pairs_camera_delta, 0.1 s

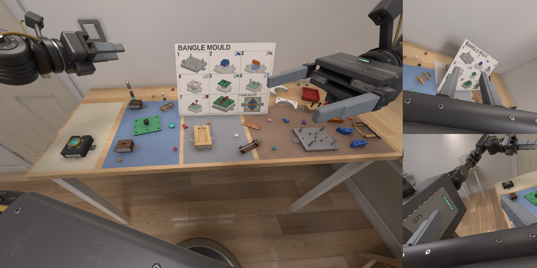R 150 -64 248, -96 28 -1, -19 -62 76, 110. L -239 -229 429, 58 -43 69, 73 -11 -68, 38. Base. Head 17 48. Camera 489, 0 -67 -75

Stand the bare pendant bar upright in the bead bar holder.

R: position x=+0 y=+0 z=+1 rotation rx=-0.1 ry=+0.0 rz=+0.0 | L: position x=+26 y=-2 z=+21 rotation rx=-10.0 ry=+6.8 rz=-8.1
